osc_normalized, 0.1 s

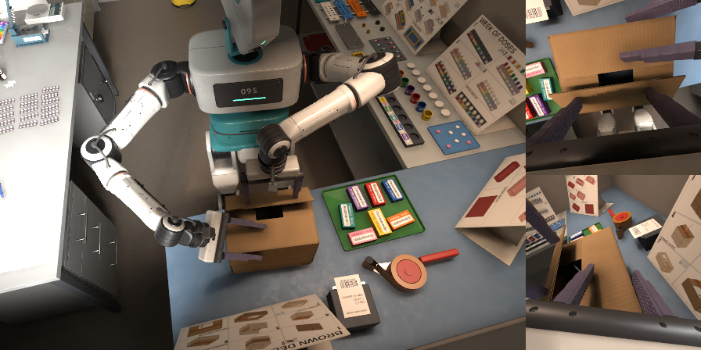R 536 -15 193, -1 84 -55, 87 -26 -42, 76. L 426 34 248, -1 0 -100, 2 -100 0, 128. Base. Camera 886 -32 1086, -54 5 -84, 11 99 -1

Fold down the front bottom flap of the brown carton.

[0.000, 0.000, 0.000, 0.000, 0.000, 0.000, -0.18, 0.020, 0.001, -0.061, 0.000, 0.000, 0.000, -1.00, 0.000, 0.000, 0.000]
